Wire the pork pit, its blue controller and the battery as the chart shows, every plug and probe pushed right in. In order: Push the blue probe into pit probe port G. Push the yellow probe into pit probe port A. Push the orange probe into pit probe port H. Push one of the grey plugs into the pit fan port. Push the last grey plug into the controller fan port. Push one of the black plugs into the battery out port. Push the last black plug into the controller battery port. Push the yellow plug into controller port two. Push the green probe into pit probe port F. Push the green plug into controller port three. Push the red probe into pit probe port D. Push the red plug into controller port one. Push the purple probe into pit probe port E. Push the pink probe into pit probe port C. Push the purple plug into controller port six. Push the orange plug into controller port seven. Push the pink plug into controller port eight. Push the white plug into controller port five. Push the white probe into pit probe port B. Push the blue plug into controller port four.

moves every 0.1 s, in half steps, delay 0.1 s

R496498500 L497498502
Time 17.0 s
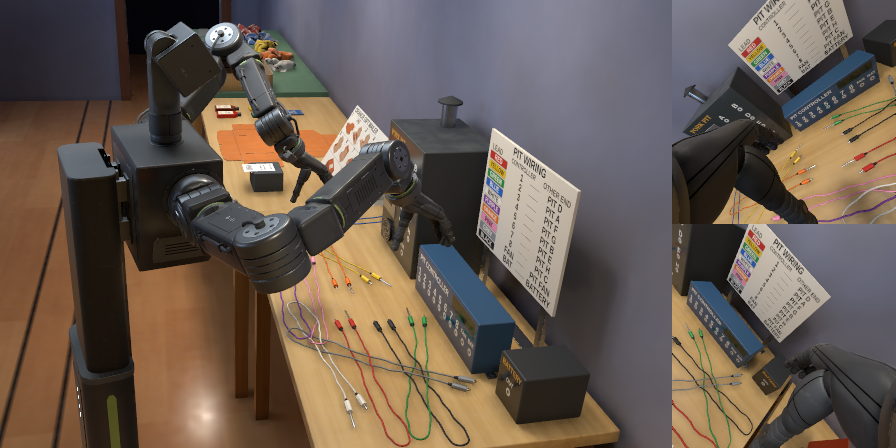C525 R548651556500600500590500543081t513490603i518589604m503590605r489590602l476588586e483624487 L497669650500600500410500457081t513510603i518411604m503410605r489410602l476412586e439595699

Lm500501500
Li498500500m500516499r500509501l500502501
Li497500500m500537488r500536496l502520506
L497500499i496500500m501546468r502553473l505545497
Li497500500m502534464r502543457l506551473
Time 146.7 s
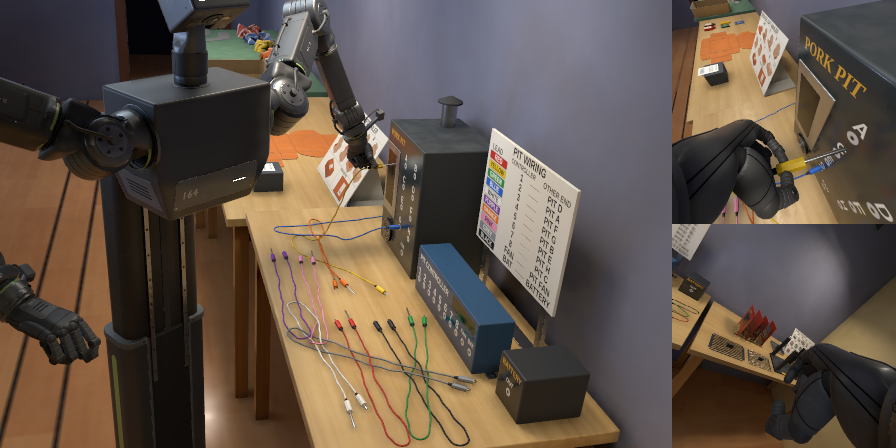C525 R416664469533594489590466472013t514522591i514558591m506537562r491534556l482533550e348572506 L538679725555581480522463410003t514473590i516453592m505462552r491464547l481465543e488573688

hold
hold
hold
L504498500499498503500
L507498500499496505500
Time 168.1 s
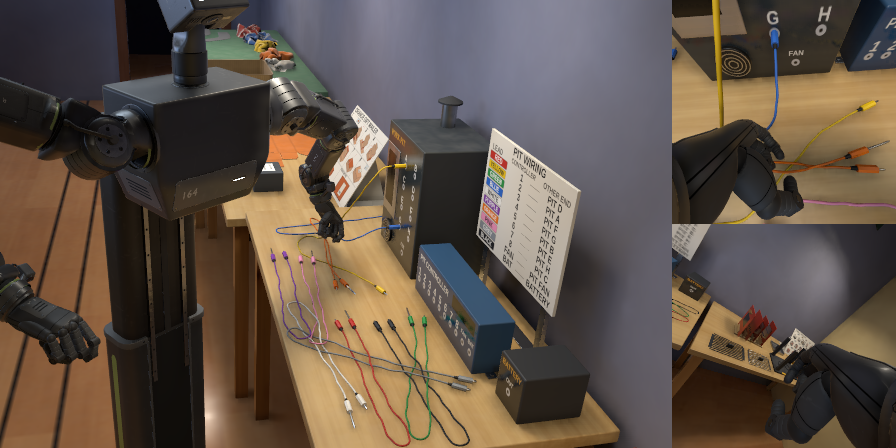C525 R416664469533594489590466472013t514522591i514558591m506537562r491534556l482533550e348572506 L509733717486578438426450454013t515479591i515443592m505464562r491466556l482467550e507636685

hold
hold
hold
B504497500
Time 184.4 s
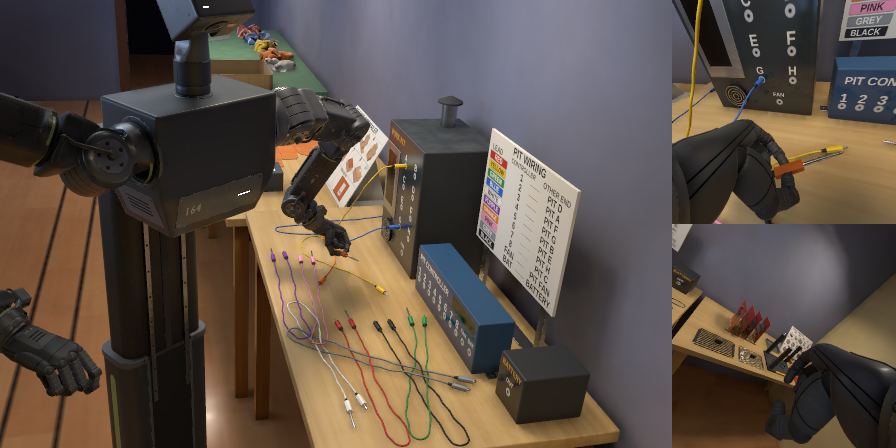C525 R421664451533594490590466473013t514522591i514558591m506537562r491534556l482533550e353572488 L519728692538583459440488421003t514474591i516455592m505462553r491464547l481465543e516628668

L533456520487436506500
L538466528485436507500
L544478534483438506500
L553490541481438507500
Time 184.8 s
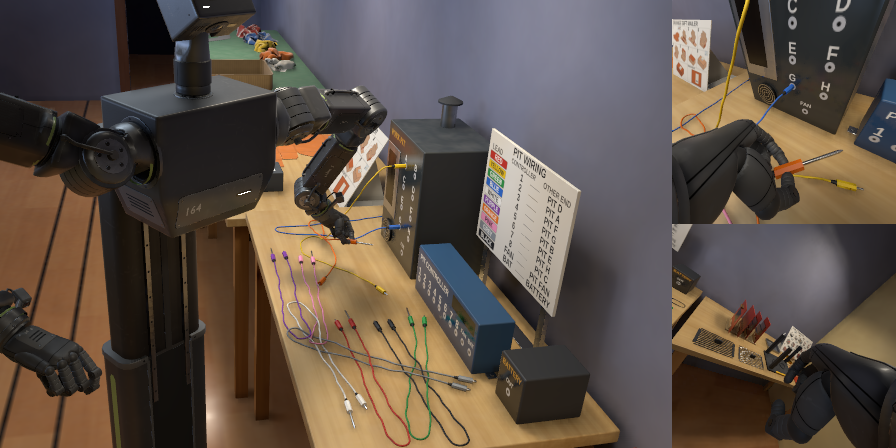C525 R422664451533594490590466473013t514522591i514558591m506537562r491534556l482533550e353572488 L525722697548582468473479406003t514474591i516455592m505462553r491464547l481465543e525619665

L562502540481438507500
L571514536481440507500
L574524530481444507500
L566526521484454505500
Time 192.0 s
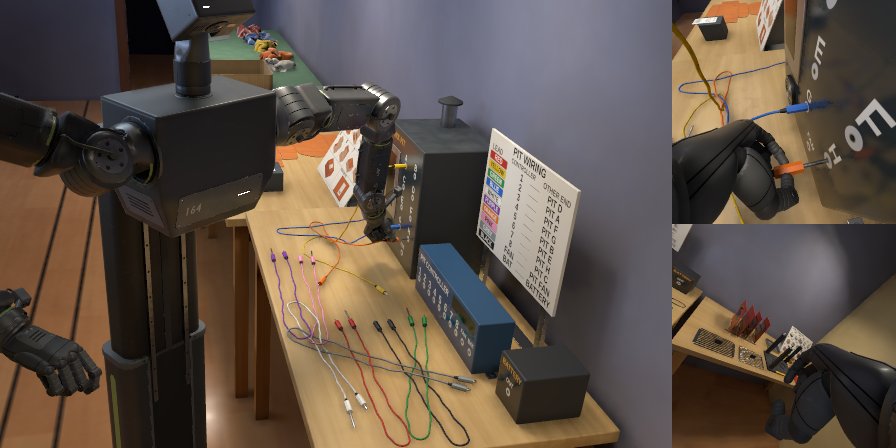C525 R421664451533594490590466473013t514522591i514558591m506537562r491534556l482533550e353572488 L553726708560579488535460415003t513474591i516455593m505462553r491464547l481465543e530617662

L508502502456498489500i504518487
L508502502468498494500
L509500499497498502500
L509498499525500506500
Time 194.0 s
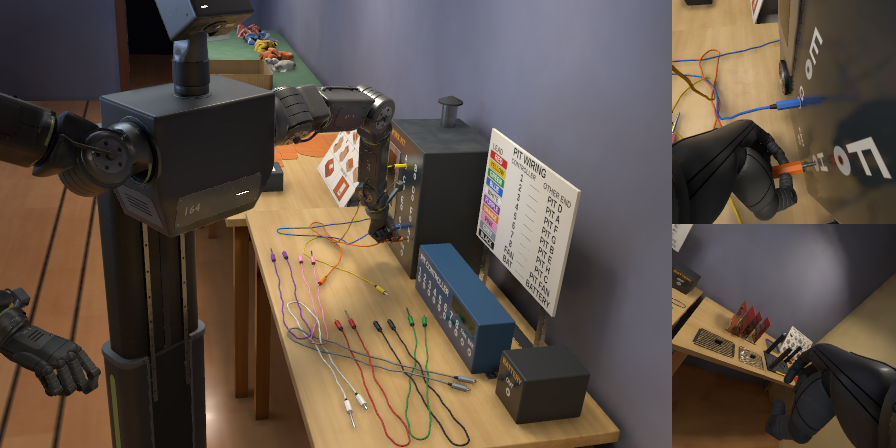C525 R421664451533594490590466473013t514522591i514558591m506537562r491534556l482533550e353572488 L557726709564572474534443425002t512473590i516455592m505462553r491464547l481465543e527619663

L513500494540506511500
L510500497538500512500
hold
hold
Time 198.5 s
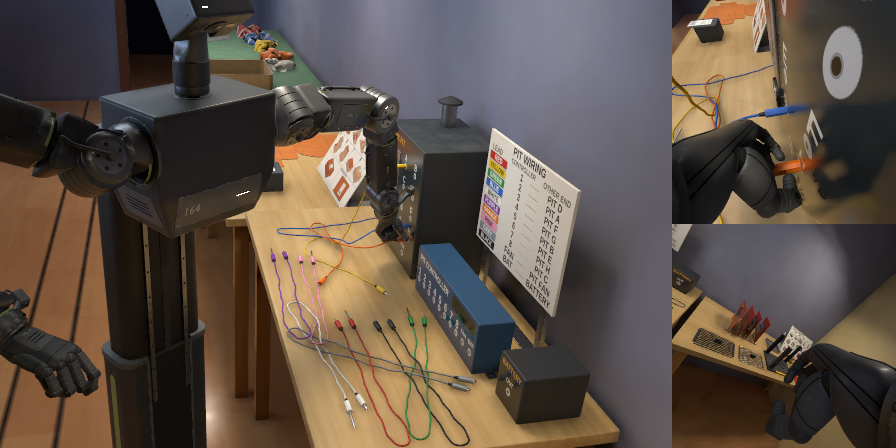C525 R421665450533594490590466473013t514522591i514558591m506537562r491534556l482533550e353572488 L561726710559580490536463415009t515476591i514445592m505464561r492467556l482467550e530618662

L503504501499498498500m499498505
L500498500498494497500m500498505
L495490499495484491500m500498505
L490478495491474485500r500499500
L483466484486462478500
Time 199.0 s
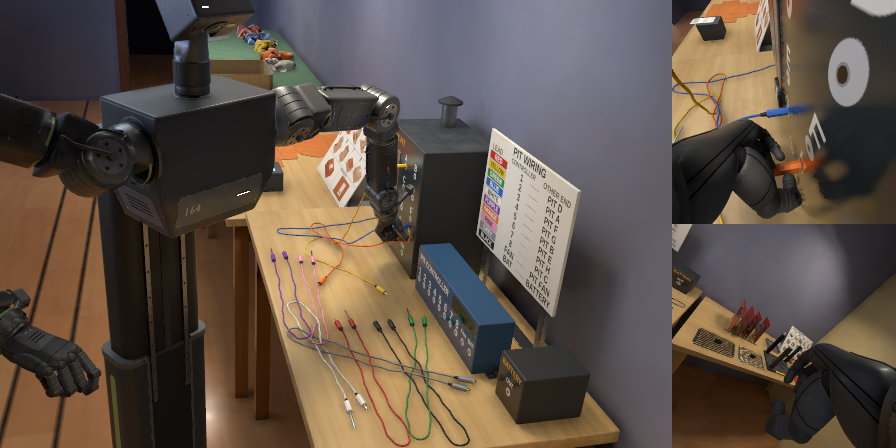C525 R421665451533594490590466473013t514522591i514558591m506537562r491534556l482533550e353572488 L561725710562578492540460417010t514476591i514444592m505463565r492466557l482467550e531616661

L481458472483452473500m500500499
L480456459481446469500r500501499
L483462449479442466500m500500498
L489468439478442464500t500501500m500500498
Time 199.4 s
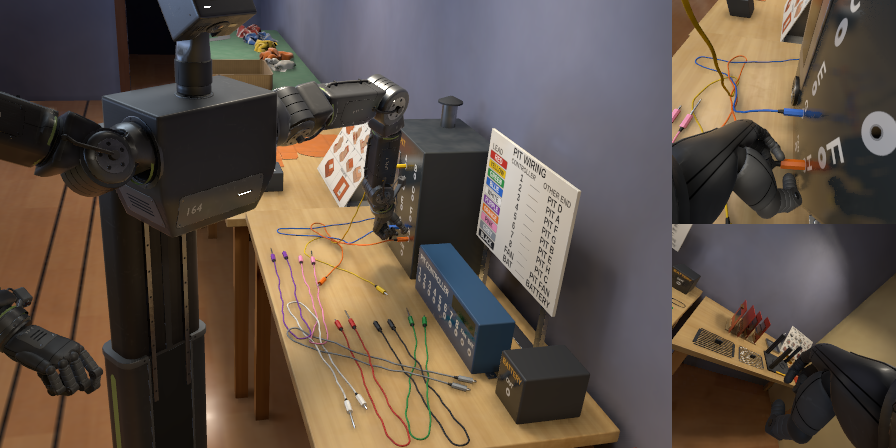C525 R422664451533594490590466473013t514522591i514558591m506537562r491534556l482533550e353572488 L558718706574567503552446434010t514476591i514444592m505462565r492466556l482467550e535608657

L493476431476442465500
L497482422473442467500t500502500i500498500m500501499
L500488416470444469500m500501499
L503492409466444471500t500502500
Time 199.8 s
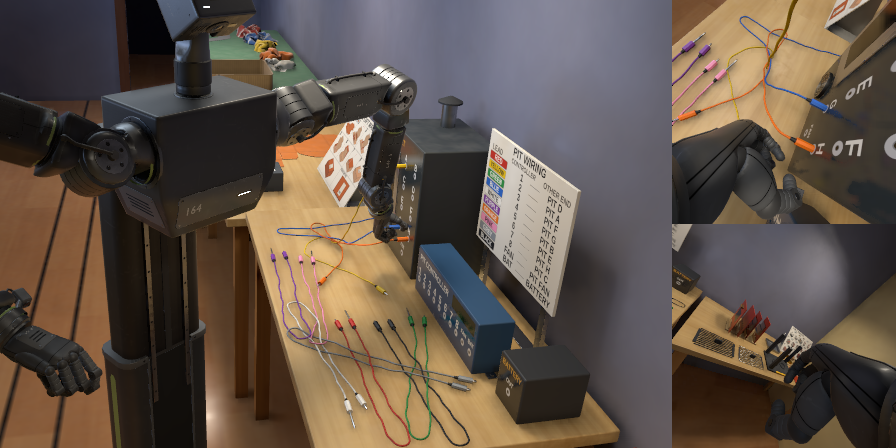C525 R422664451533594490590466473013t514522591i514558591m506537562r491534556l482533550e353572488 L557714695582553522557428462012t514477591i514444592m505463563r492466556l482467550e538603654

L503498405466444474500
L505500401464444475500
L506504398463444478500
L508504397461444479500
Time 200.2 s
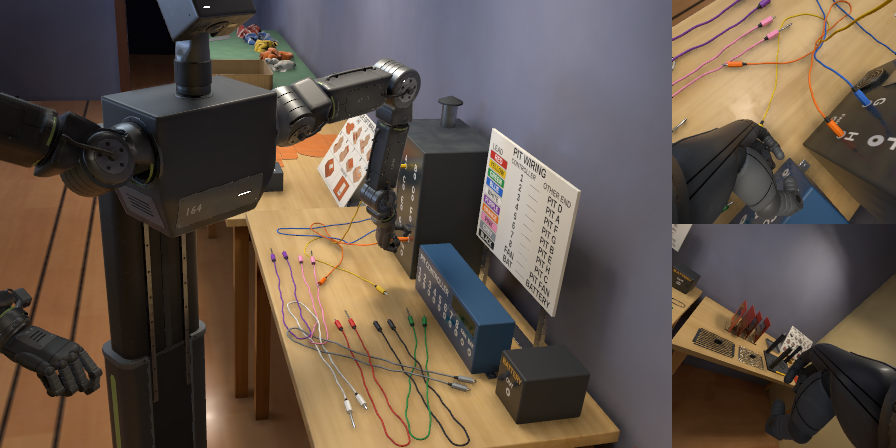C525 R422664451533594490590466473013t514522591i514558591m506537562r491534556l482533550e353572488 L558713680580547538552415495013t514479591i514443592m505463563r492466556l482467550e539599653

L509506396460444480500
L511508395459444483500
L511508395457444484500
L511508395458444485500
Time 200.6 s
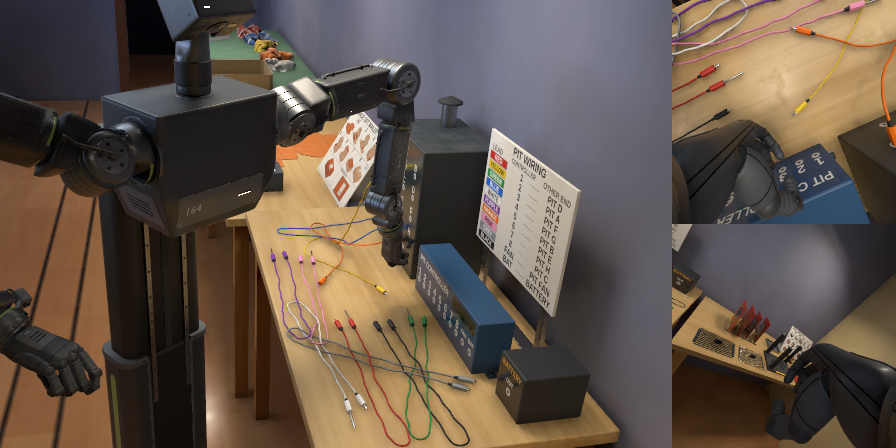C525 R422664451533594490590466473013t514522591i514558591m506537562r491534556l482533550e353572488 L559714663570548552538413530013t514479591i514443592m505463563r492466556l482467550e538599654

L511508395458444485500
L510508398458444488500
L511508399458444488500
L511508399457442491500
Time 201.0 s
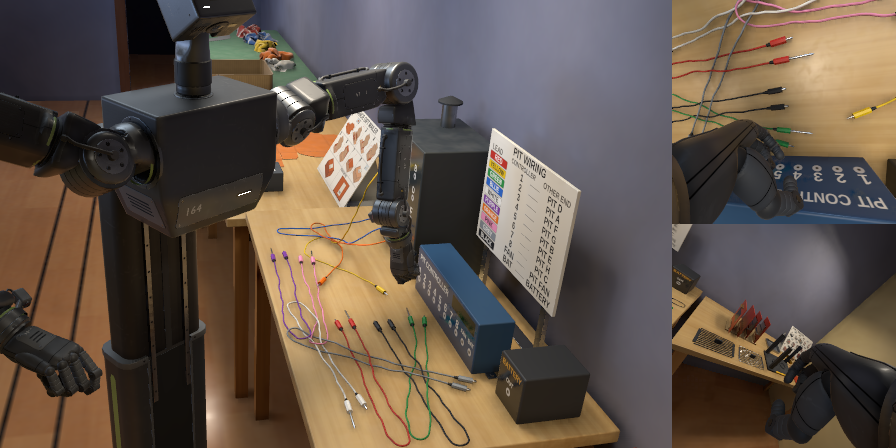C525 R422665451533594490590466473013t514522591i514558591m506537562r491534556l482533550e353572488 L561716646555557561517421559013t514479591i514443592m505463563r492466556l482467550e537602655

L512508401457442491500
L511508402458442493500
L510508405458442493500
L511506407458442493500
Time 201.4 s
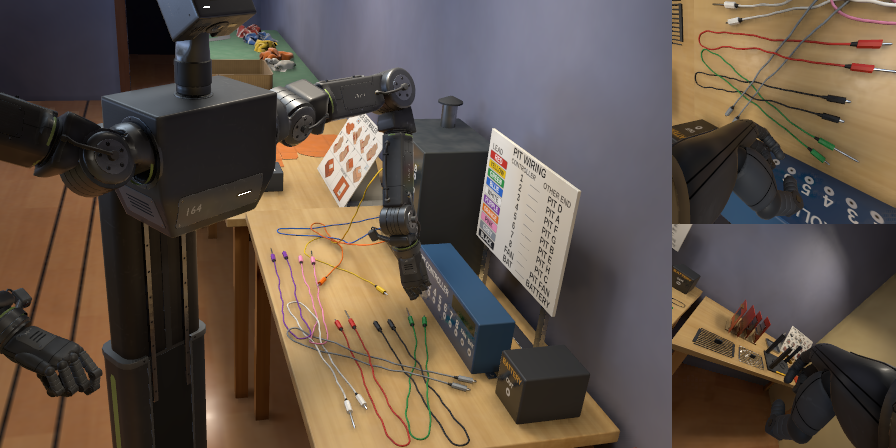C525 R422665451533594490590466473013t514522591i514558591m506537562r491534556l482533550e353572488 L562718630538569562490437577013t514479591i514443592m505463563r492466556l482467550e536608657

L510506409458442493500
L509506410459442494500
L509506410457442495500
L510506412457442495500
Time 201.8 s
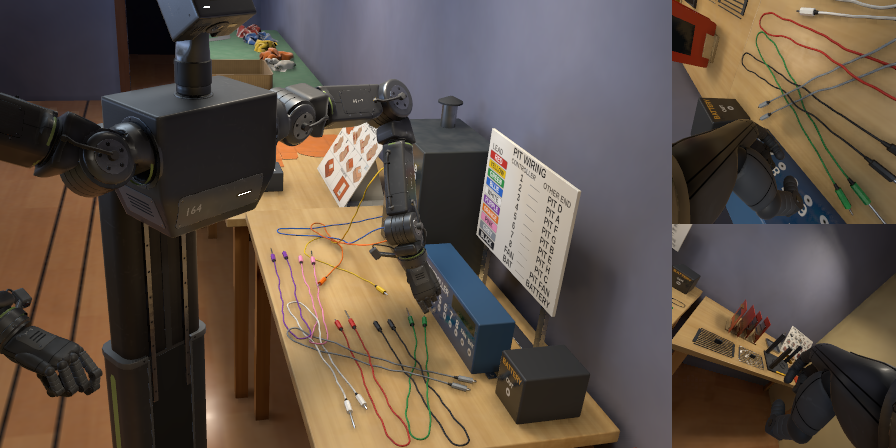C525 R422665451533594490590466473013t514522591i514558591m506537562r491534556l482533550e353572488 L564719615521582554461456581013t514479591i514443592m505463563r492466556l482467550e535616657

L509506415458442497500
L507506416458442497500
L507506416458442497500
L506508417458442497500
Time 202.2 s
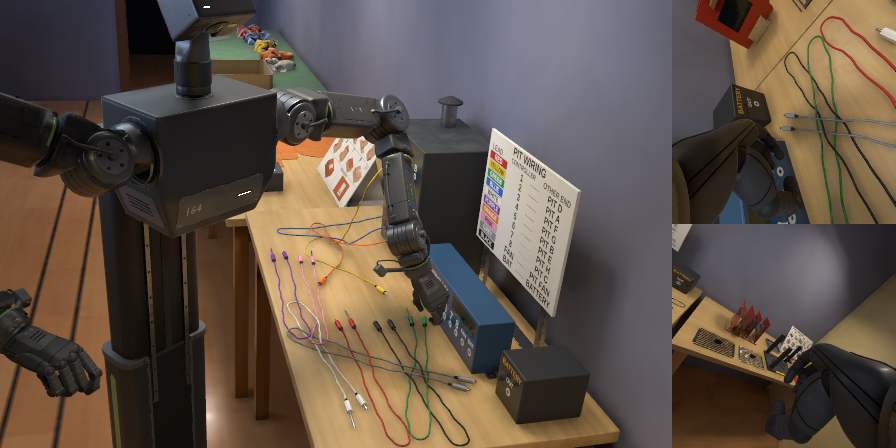C525 R422665451533594490590466473013t514522591i514558591m506537562r491534556l482533550e353572488 L565721600507592538434476571013t514479591i514443592m505463563r492466556l482467550e534626655

L507508419458440497500
L505508420460440499500
L505510420460440499500
L502512419461440498500
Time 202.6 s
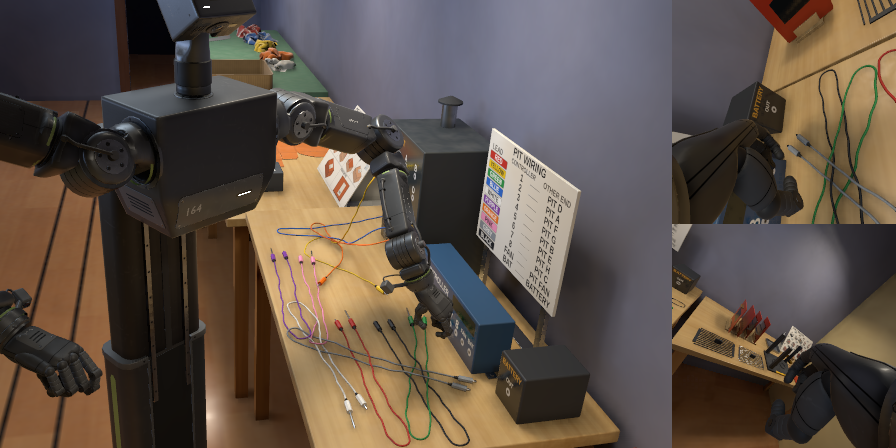C525 R422665451533594490590466473013t514522591i514558591m506537562r491534556l482533550e353572488 L566722585498599516413490549013t514479591i514443592m505463563r492466556l482467550e531639652

L502512419461440498500
L501514417463440497500
L501516417463438497500
L499518417465438496500
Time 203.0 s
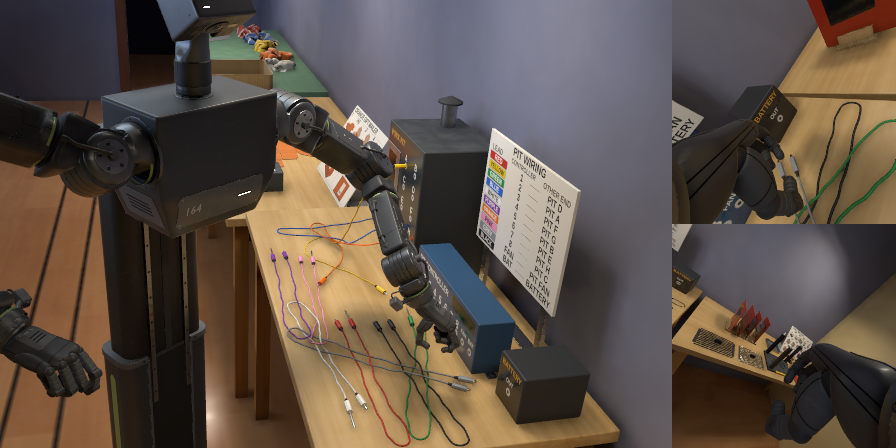C525 R422665451533594490590466473013t514522591i514558591m506537562r491534556l482533550e353572488 L566725571497600494402498518013t514479591i514443592m505463563r492466556l482467550e524655645

L496522416466436495500
L496528416468436494500
L496532416470436493500
L494538417470436490500
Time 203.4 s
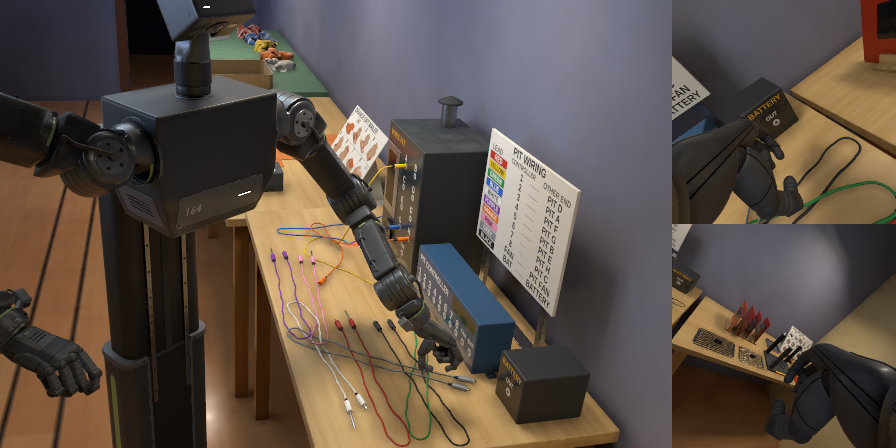C525 R422665451533594490590466473013t514522591i514558591m506537562r491534556l482533550e353572488 L567728556505597475402501481013t514479591i514443592m505463563r492466556l482467550e515671631

L494542421474434488500
L493548431475436485500e446550381
L494550443473438483500e453534388
L494546459476448484500
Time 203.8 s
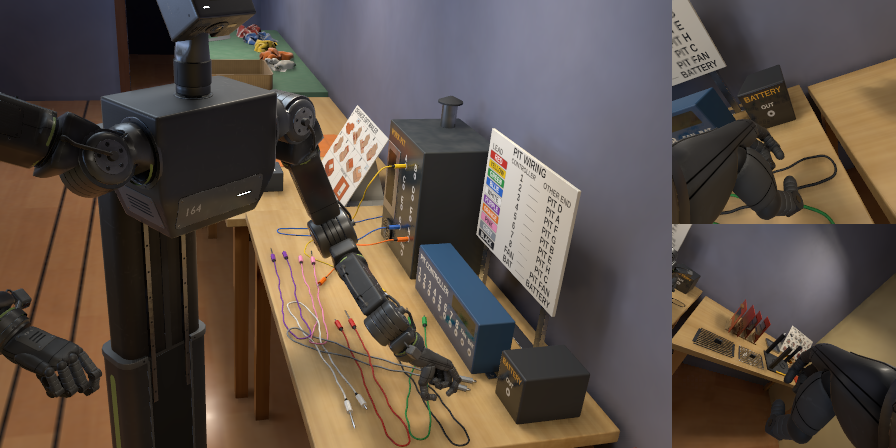C525 R422665450533594490590466473013t514522591i514558591m506537562r491534556l482533550e353572488 L567735543522591466415501447013t514479591i514443592m505463563r492466556l482467550e506680612

L496536474480460486500
L497524488487476489500
hold
hold
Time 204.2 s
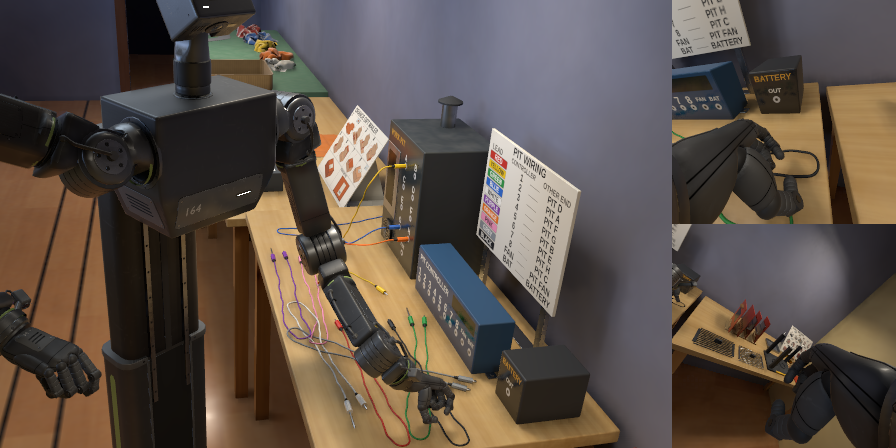C525 R422665450533594490590466473013t514522591i514558591m506537562r491534556l482533550e353572488 L567741538537585462429500429013t514479591i514443592m505463563r492466556l482467550e502682603

L501500502500498500500
L501500502
hold
B500500501
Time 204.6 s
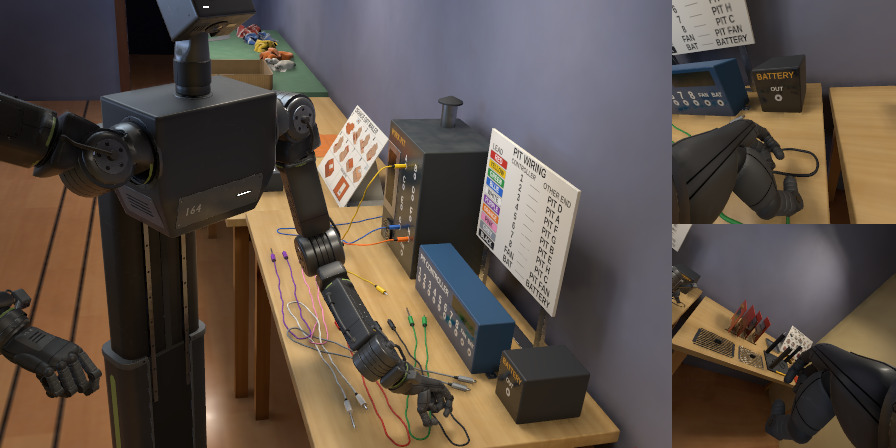C525 R422665450533594490590466473013t514522591i514558591m506537562r491534556l482533550e353572488 L567741538538585463430500429013t514479591i514443592m505463563r492466556l482467550e502682602

B502498508
B504495522
B507492539
B510490553
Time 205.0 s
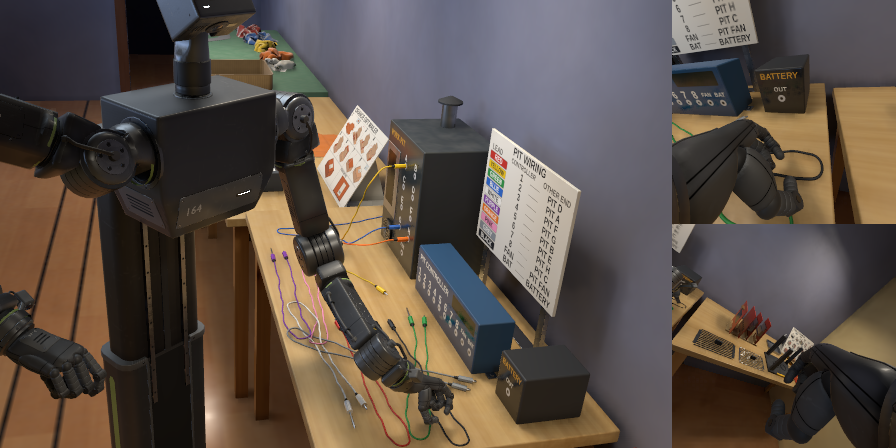C525 R426664449533594491591466476013t514522591i514558591m506537562r491534556l482533550e359572481 L568741543539585464433500426013t514479591i514443592m505463563r492466556l482467550e500682604

B513488563
B515487570
B515486573
B514487570
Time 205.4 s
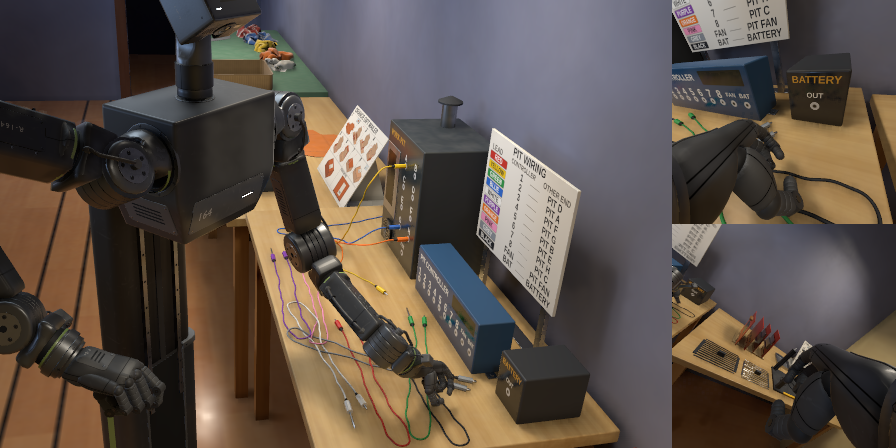C525 R451665442534594498594466494013t514522591i514558591m506537562r491534556l482533550e380572460 L573741561545585473448500414013t514479591i514443592m505463563r492466556l482467550e494682609

B512488563
B510490553
B508492540
B505495524
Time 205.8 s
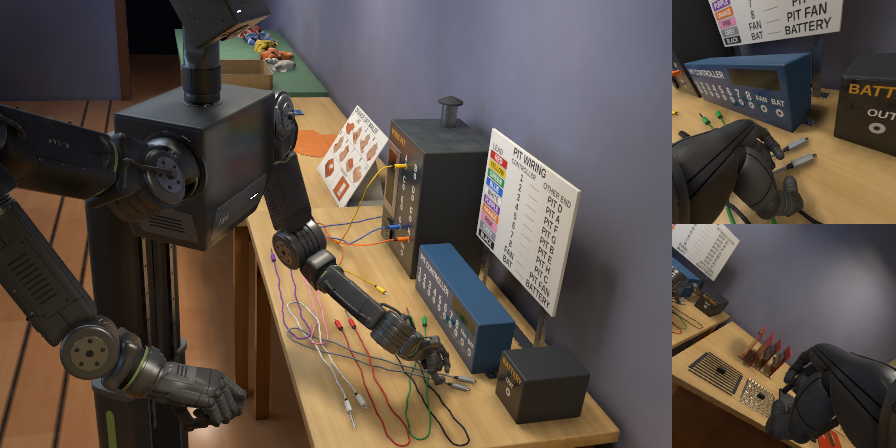C525 R475665440534594504593466510013t514522591i514558591m506537562r491534556l482533550e399572447 L574742578549585481464500407013t514479591i514443592m505463563r492466556l482467550e489682612

hold
hold
hold
hold
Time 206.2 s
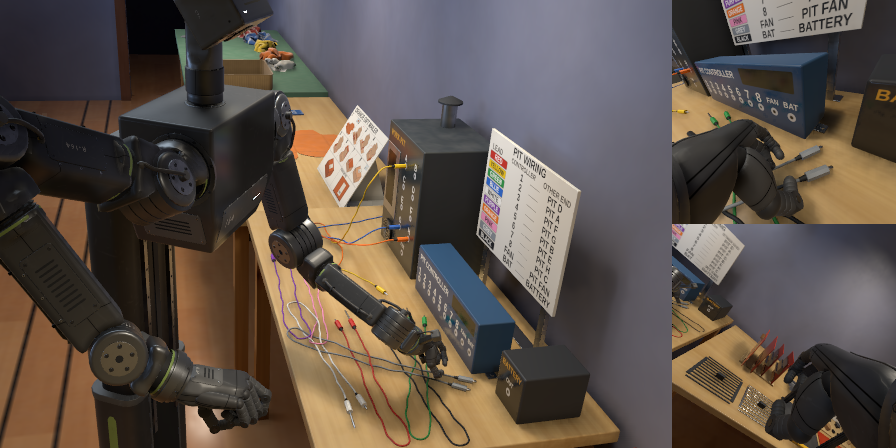C525 R479665440534594504593466513013t514522591i514558591m506537562r491534556l482533550e401572446 L574741581550585482466500406013t514479591i514443592m505463563r492466556l482467550e488682612

hold
hold
L499498503
R498498504 L499496505
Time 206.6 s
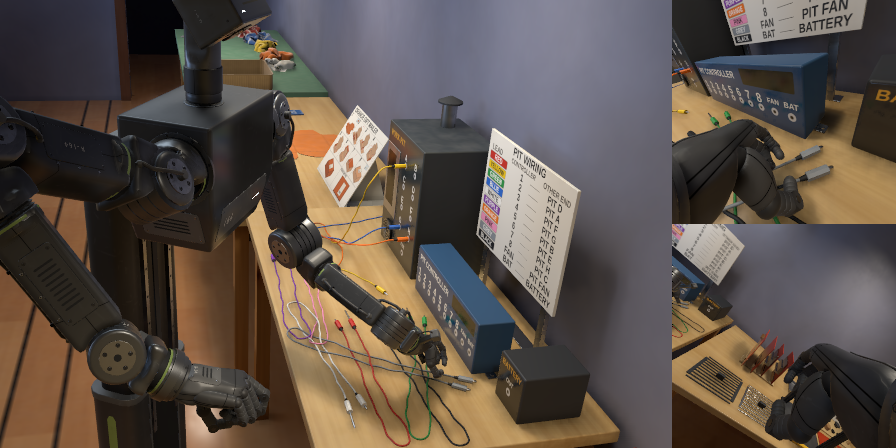C525 R479665440534594504593466513013t514522591i514558591m506537562r491534556l482533550e401572446 L574741581550585482466500406013t514479591i514443592m505463563r492466556l482467550e488682612

L498494508500498500500
L498494508
hold
L500498504
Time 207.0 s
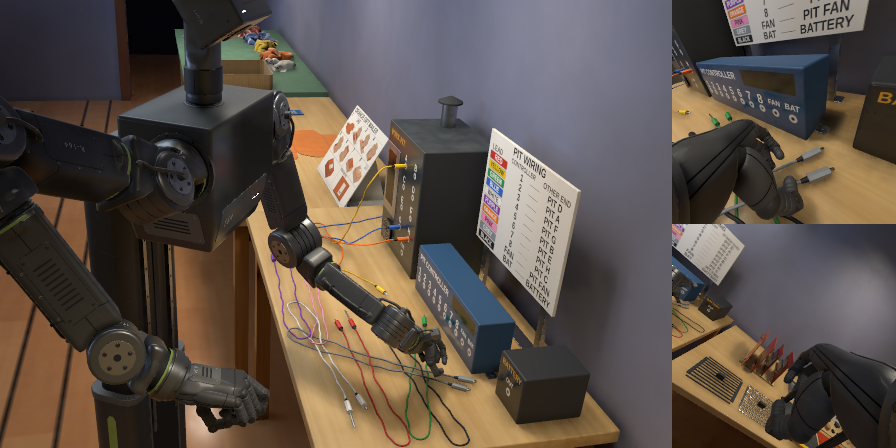C525 R478665440534594504593466513013t514522591i514558591m506537562r491534556l482533550e401572446 L574741582550585483467500406013t514479591i514443592m505463563r492466556l482467550e488682612

hold
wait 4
L498498504
hold
L496500505
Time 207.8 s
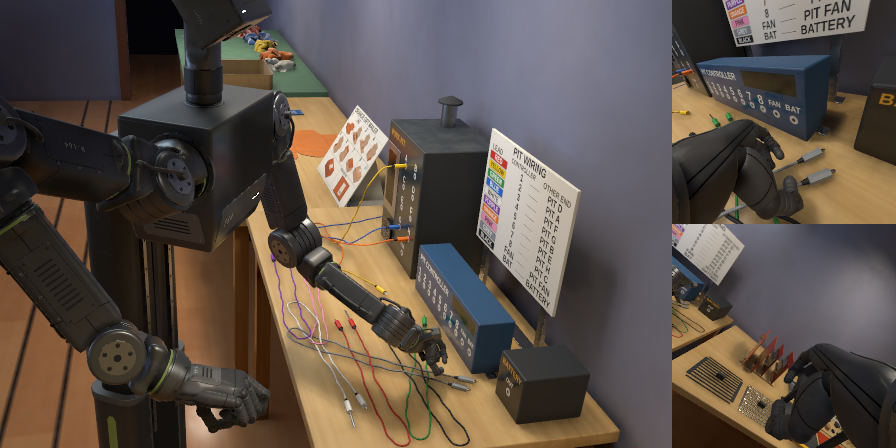C525 R479665440534594504593466513013t514522591i514558591m506537562r491534556l482533550e401572446 L574740582550585483467500406013t514479591i514443592m505463563r492466556l482467550e488682613

L498500504
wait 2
L510506497500502500500
L523516488500506500500
L539526479500508500500
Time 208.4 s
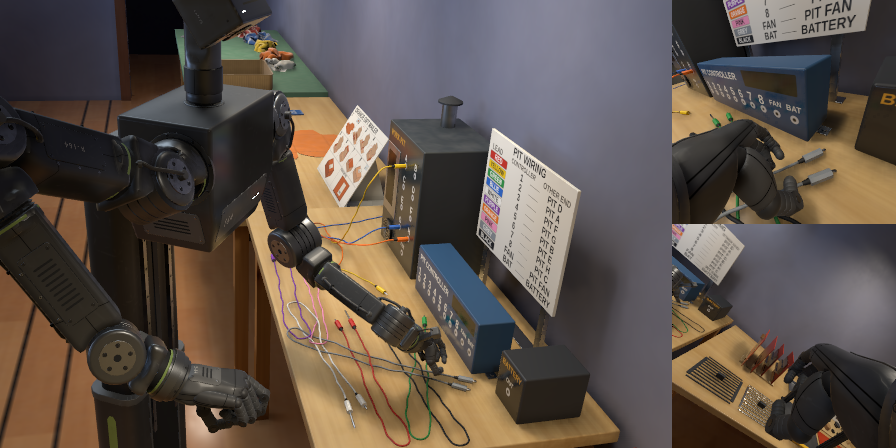C525 R479665440534594504593466513013t514522591i514558591m506537562r491534556l482533550e401572446 L574741582550585482467500406013t514479591i514443592m505463563r492466556l482467550e489681612

L545534475500510500500
L537534480
L522532489
L507526496
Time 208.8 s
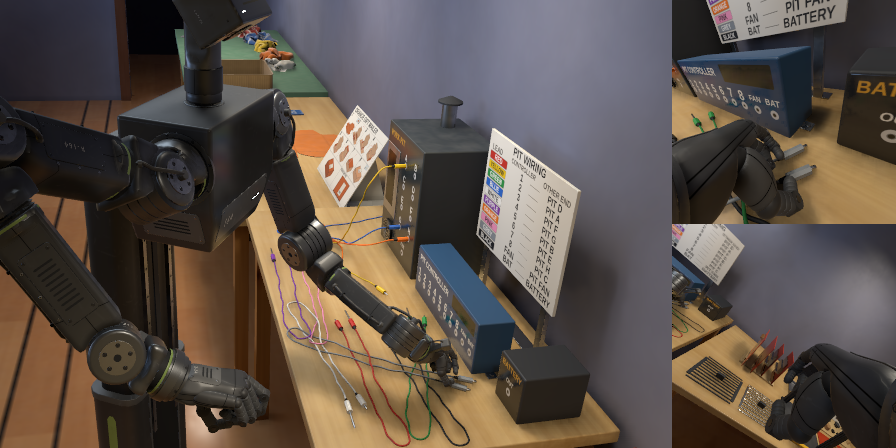C525 R479665440534594504593466513013t514522591i514558591m506537562r491534556l482533550e401572446 L581747578549585480462500407013t514479591i514443592m505463563r492466556l482467550e495680605

L500524500
L498520501
L498518501
hold
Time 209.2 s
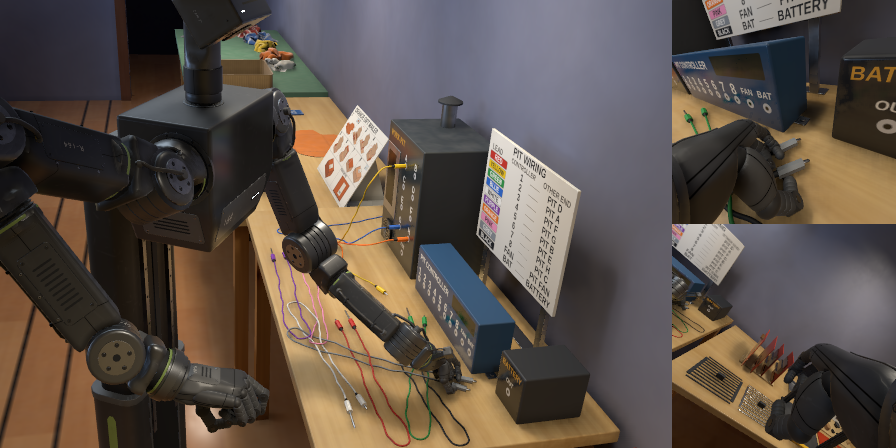C525 R478665440534594504593466513013t514522591i514558591m506537562r491534556l482533550e401572446 L581749577550585481462501407013t514479591i515443591m505463563r492466556l482467550e497679603

L502516503
Li498498502
hold
Li498497502
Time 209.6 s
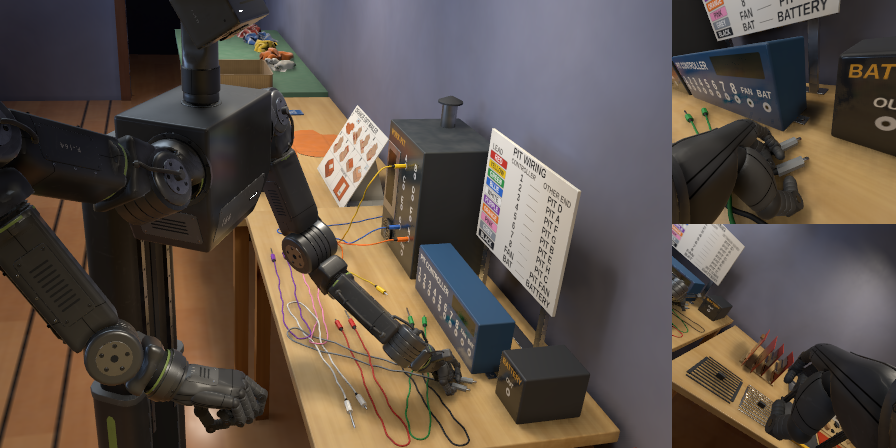C525 R478665440534594504593466513013t514522591i514558591m506537562r491534556l482533550e401572446 L581749577550585482462502407013t514479591i516444590m505463563r492466556l482467550e497679603

Li497497502
L500514504
L500512504i497497503
L499510503i497496503
L502506499
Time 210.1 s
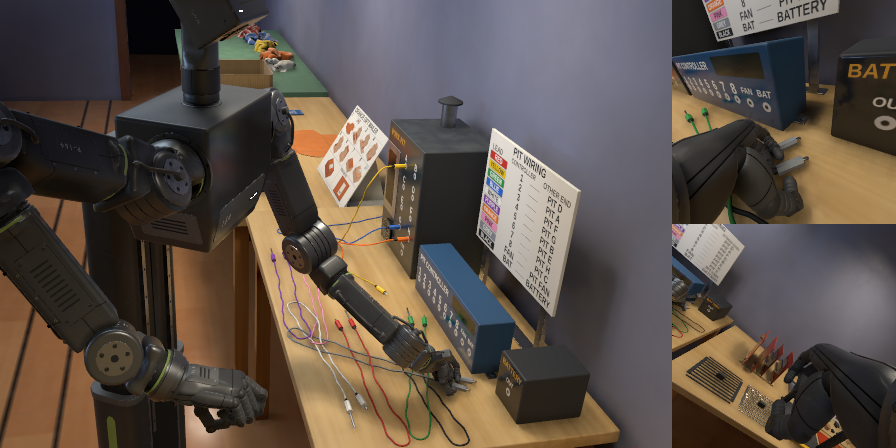C525 R478665440534594504593466513013t514522591i514558591m506537562r491534556l482533550e401572446 L581750577550585482462502407014t514479591i514442592m505463562r492466556l482467550e497679602

L499498494i499499500
L496502493i499500500
L495504491
L494504494i500501499
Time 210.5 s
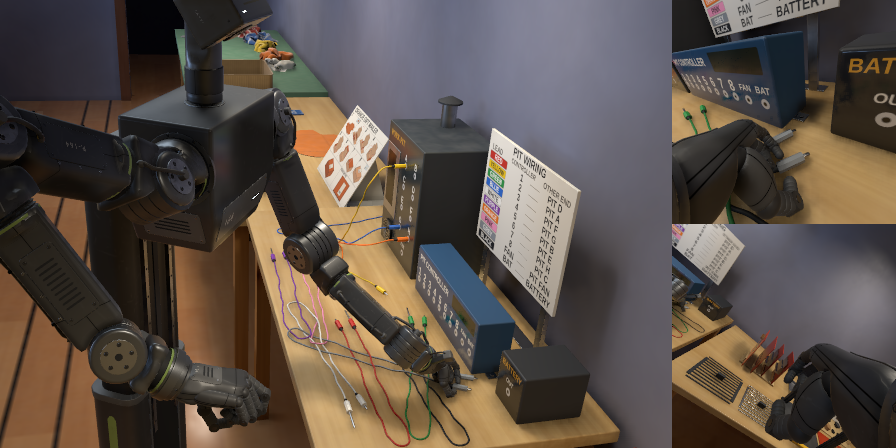C525 R479665440534594504593466513013t514522591i514558591m506537562r491534556l482533550e401572446 L581751576549585481462501407015t514479591i514441593m505463562r492466556l482467550e497679602

L495504496
Li500501499
Ll501500500
Li499501500
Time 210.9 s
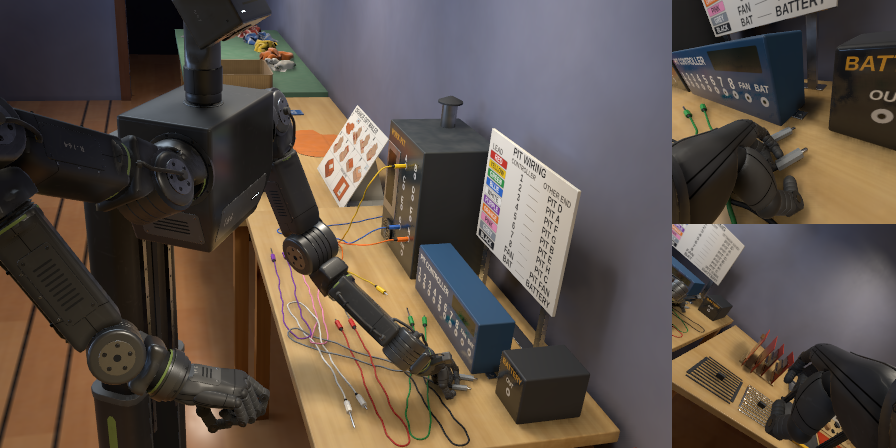C525 R479665440534594504593466513013t514522591i514558591m506537562r491534556l482533550e401572446 L581751575549585480462500407014t515479591i514442591m505463562r492466556l482467550e497679601

Lt499500500l501501500
Li499501500
hold
Lt499501500
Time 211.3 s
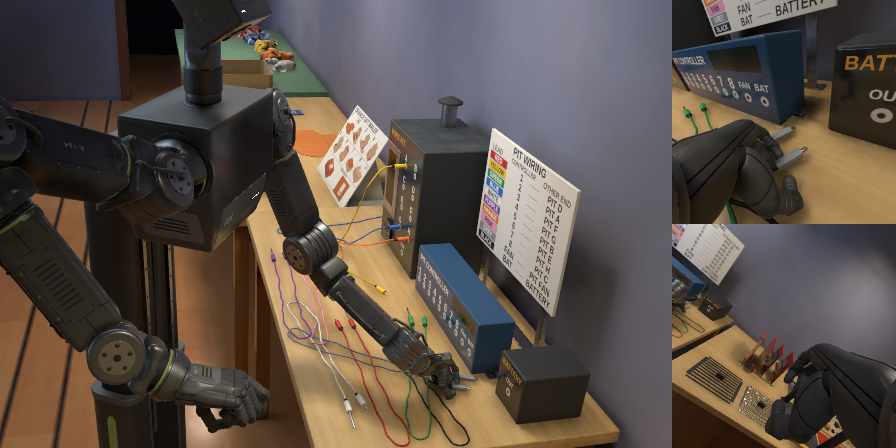C525 R478665440534594504593466513013t514522591i514558591m506537562r491534556l482533550e401572446 L581751575549585480462500407013t515478590i514442591m505463562r492467556l483468550e497679601

hold
Lt500498500i500503500
Lt500496500i500505500
L498500501
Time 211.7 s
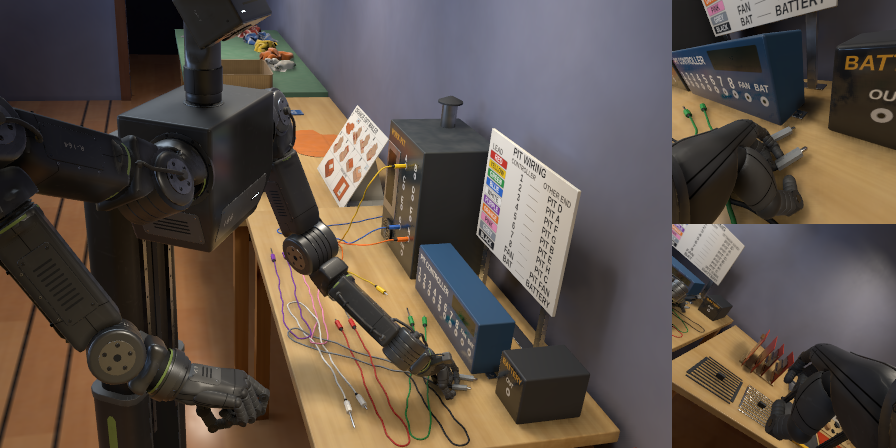C525 R478665440534594504593466513013t514522591i514558591m506537562r491534556l482533550e401572446 L581751575549585480462500407012t515478590i514444591m505464562r492467556l483468550e497679601

Lt500497500i500500501
Lt500498500
Lt500498500i500498500
Lt500498500
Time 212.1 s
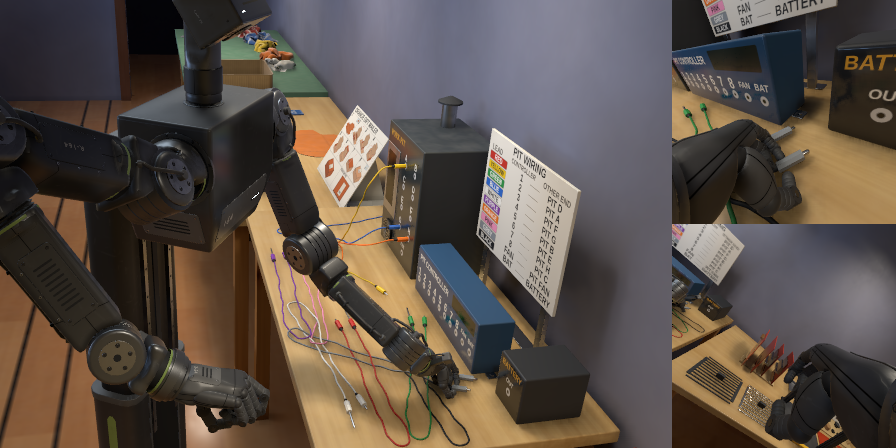C525 R479665440534594504593466513013t514522591i514558591m506537562r491534556l482533550e401572446 L581751575549585480462500407007t515474590i515445592m505464562r492467556l483468550e497679601

Lt500498500
Lt500498500
hold
Lt500498500
hold
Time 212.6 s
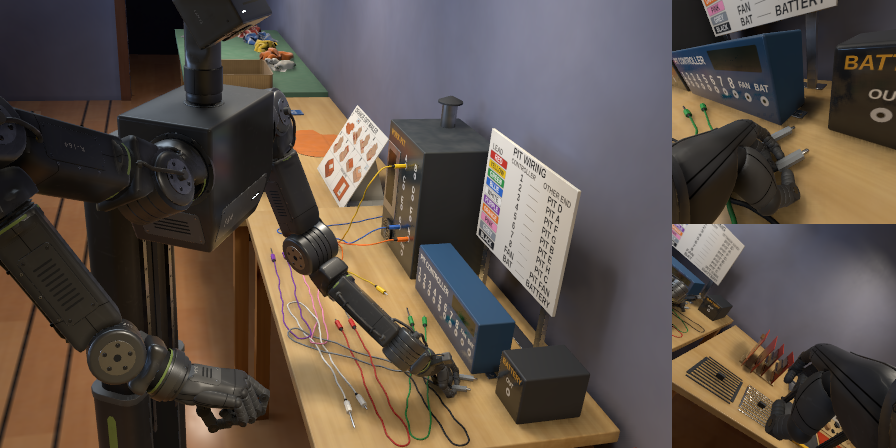C525 R479665440534594504593466513013t514522591i514558591m506537562r491534556l482533550e401572446 L581751575549585480462500407004t515471590i515444591m505463562r492467556l483468550e497679601

hold
L499498503t500502500i500501500
Lt500500499i500503499m500500499r500499498l500499499
Lt500500499m500500497r500500498l500500498
L498496501t500499499r500500497l500500498
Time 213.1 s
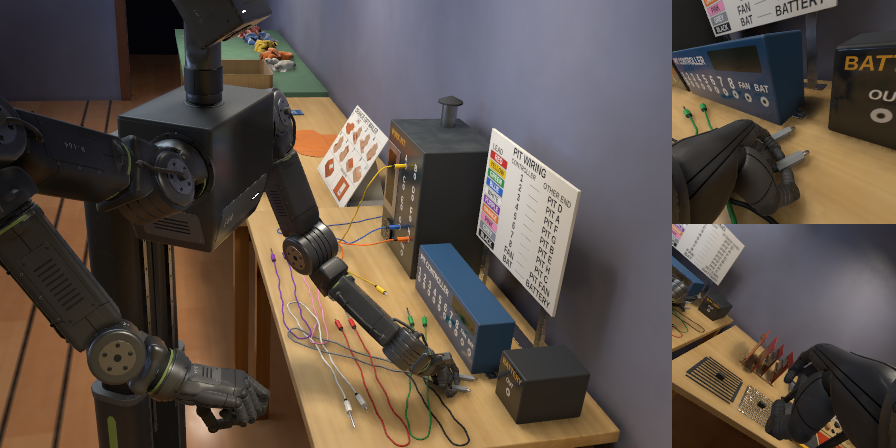C525 R479665440534594504593466513013t514522591i514558591m506537562r491534556l482533550e401572446 L581751575549585480462500407003t515471590i515446591m505463561r492466554l482467549e497679602

Lr500500499
L498494501t500502500i500499500m500500501l500500501
L499496503t499507502i499497501m500500502r500500502
L499496503t499508502i499496501
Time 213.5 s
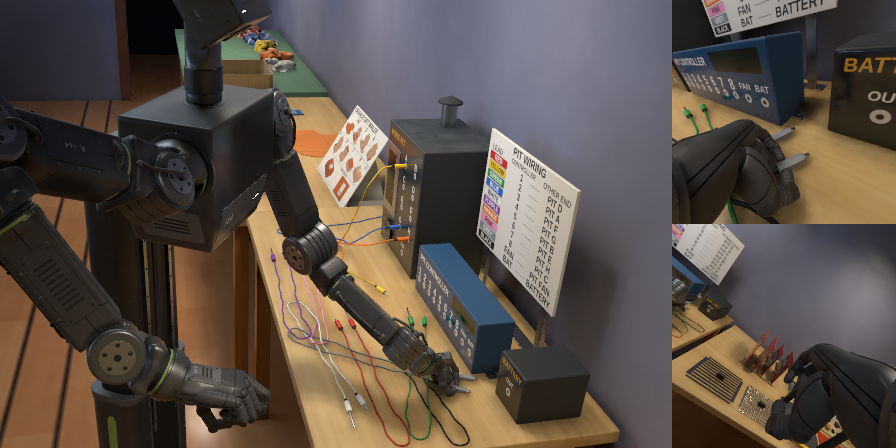C525 R479665440534594504593466513013t514522591i514558591m506537562r491534556l482533550e401572446 L581750575549585480462500407006t515473590i515445591m505464560r492466554l482467549e496680602

Lt499506501m500500502l500500501
Lr500500501
hold
hold
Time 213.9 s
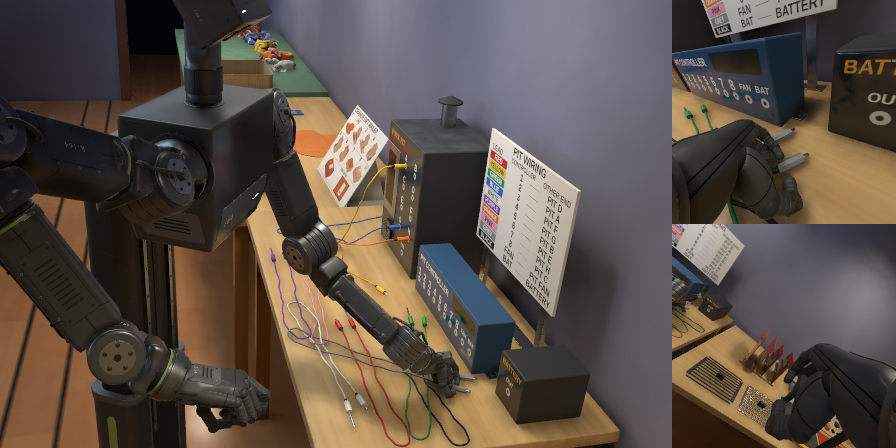C525 R479665440534594504593466513013t514522591i514558591m506537562r491534556l482533550e401572446 L581750575549585480462500407013t514479591i514443592m505464562r492466555l482467550e496680602

hold
hold
hold
hold
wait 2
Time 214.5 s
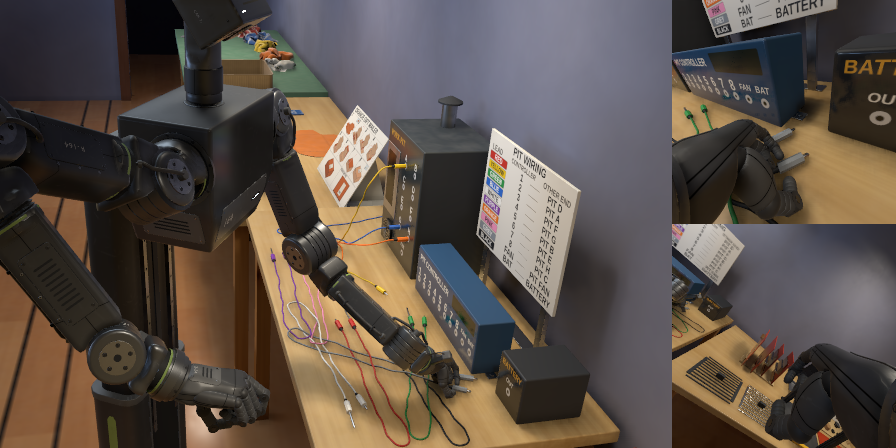C525 R479665440534594504593466513013t514522591i514558591m506537562r491534556l482533550e401572446 L581750575549585480462500407013t514479591i514442592m505464562r492466555l482467550e496680602

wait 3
L500502504500496500500
L501504506499492498500
L504506507499490498500
L505506509498490501500
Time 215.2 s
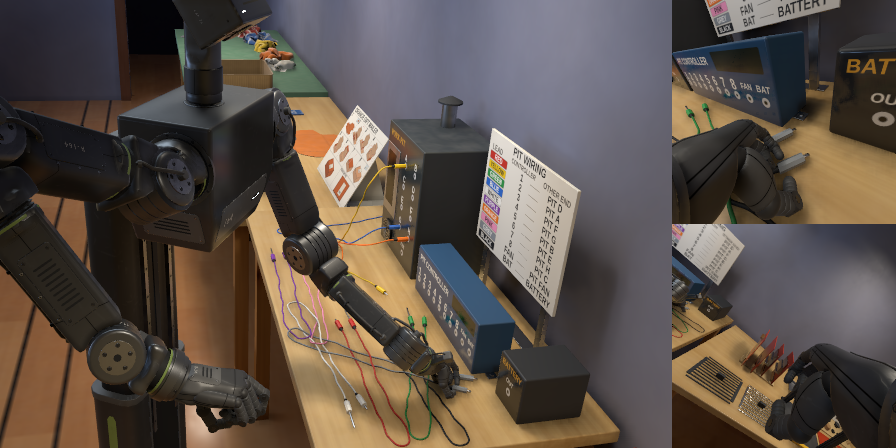C525 R479665440534594504593466513013t514522591i514558591m506537562r491534556l482533550e401572446 L581751576550585482465500406013t514479591i514442592m505464562r492466555l482467550e497679601

L504504507498492501500
hold
hold
hold
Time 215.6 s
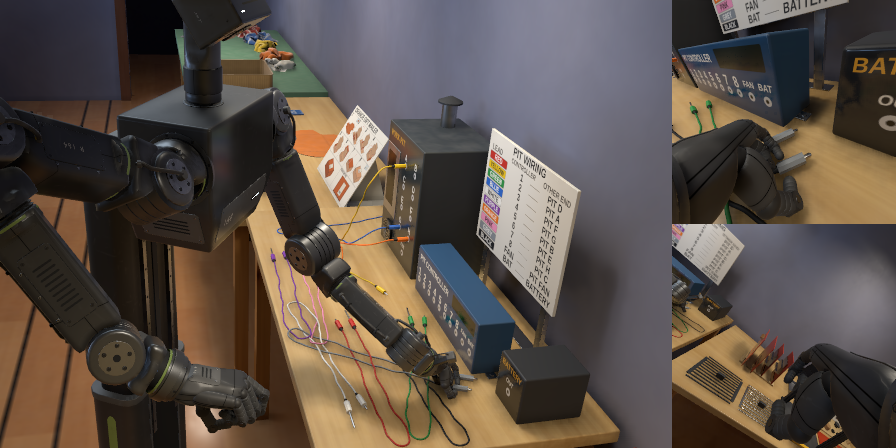C525 R478665440534594504593466513013t514522591i514558591m506537562r491534556l482533550e401572446 L582751576550585483468499405013t514479591i514443591m505464562r492466555l482467550e498679599

hold
L499500503t500497500i500502500
Lt500495500i500505500
hold
